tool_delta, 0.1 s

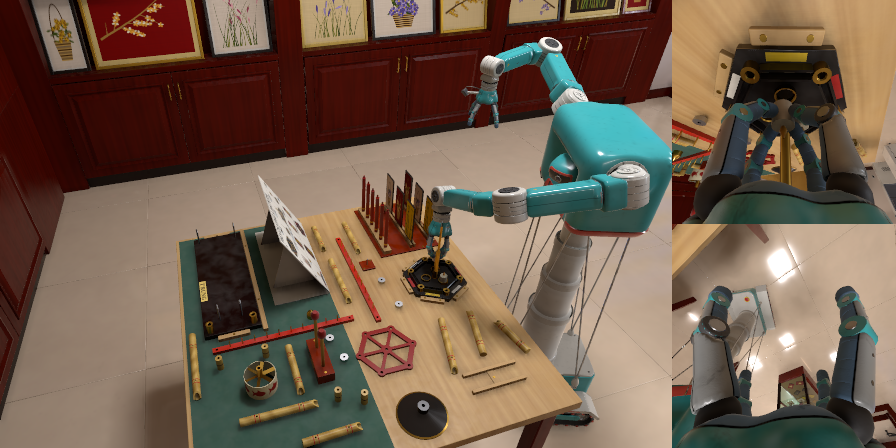R 584 832 1831, 0 100 0, 86 0 51, 126, tips 0 -73 123, 72 0 123, 0 72 123, -72 0 123. L 339 1103 1307, -6 95 -30, 84 21 50, 19, tips 0 16 123, 18 0 122, 0 -17 123, -15 0 123. Base. Camera 1178, -1 59 80, 100 2 0

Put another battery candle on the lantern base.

R499500500r500500500 L497495517500501500485t500492497i490501496m500512495r513501494 B500500500
